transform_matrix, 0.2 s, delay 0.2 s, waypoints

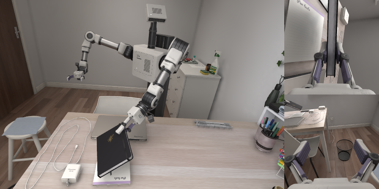R 588 -337 843, 72 69 -7, 69 -72 -4, 96. L 747 446 874, 88 3 -48, 46 -29 84, 17. Camera 1125 877 1353, -68 -59 -44, -68 72 8
right matrix: 0.082 0.694 0.716 0.588 0.017 -0.719 0.695 -0.337 0.997 -0.045 -0.071 0.843; gripper: 0.096
left matrix: 0.112 0.464 0.879 0.747 0.957 -0.287 0.030 0.446 0.266 0.838 -0.476 0.874; gripper: 0.017

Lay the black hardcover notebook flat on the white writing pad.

right matrix: 0.081 0.694 0.716 0.589 0.017 -0.719 0.695 -0.336 0.997 -0.044 -0.070 0.815
left matrix: 0.097 0.464 0.880 0.747 0.960 -0.279 0.041 0.446 0.264 0.841 -0.473 0.847; gripper: 0.000
